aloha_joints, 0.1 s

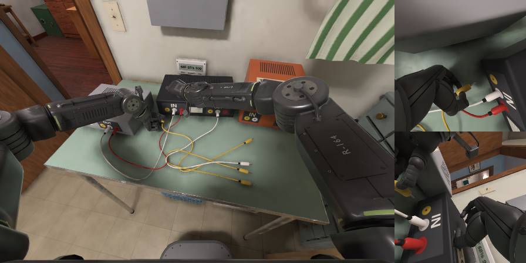R joints 91 6 -117 63 9 -13 71, 696 96 103, 61 13 -78, 38 82 43, 14, tips 10 20 89, 14 58 91, 5 37 62, -8 34 55, -18 33 50. L joints 83 44 -101 86 89 -51 146, 599 145 33, 31 -80 -52, 0 -55 84, 2, tips 16 -28 90, 16 -48 92, 6 -38 53, -8 -35 47, -19 -36 43. Torso joints 740. Base. Head 0 50. Camera 128 0 528, 64 0 -77, 0 -100 0
[1.445, 0.761, -1.757, 1.507, 1.555, -0.890, 2.542, 0.02, 0.016, -0.028, 0.090, 0.016, -0.048, 0.092, 0.006, -0.038, 0.053, -0.008, -0.035, 0.047, -0.019, -0.036, 0.043, 1.584, 0.103, -2.034, 1.094, 0.163, -0.227, 1.232, 0.18, 0.010, 0.020, 0.089, 0.014, 0.058, 0.091, 0.005, 0.037, 0.062, -0.008, 0.034, 0.055, -0.018, 0.033, 0.050, 0.740, 0.000, 0.000, 0.000, -0.002, 0.873]

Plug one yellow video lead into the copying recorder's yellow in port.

[1.445, 0.760, -1.756, 1.503, 1.558, -0.891, 2.539, 0.00, 0.018, -0.044, 0.081, 0.019, -0.033, 0.083, 0.006, -0.038, 0.053, -0.008, -0.035, 0.047, -0.018, -0.036, 0.043, 1.535, 0.114, -1.981, 1.090, 0.109, -0.235, 1.231, 0.27, 0.022, 0.012, 0.090, 0.014, 0.058, 0.091, 0.005, 0.037, 0.062, -0.008, 0.033, 0.055, -0.017, 0.033, 0.049, 0.739, 0.000, 0.000, 0.000, 0.000, 0.872]
